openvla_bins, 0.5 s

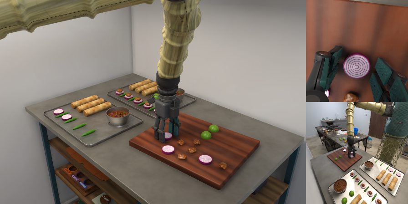R 53 122 1124, 1 90 43, 77 -28 57, 61. Base. Camera 639, 0 -90 -43

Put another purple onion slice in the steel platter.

128 127 128 128 128 128 97 128 128 128
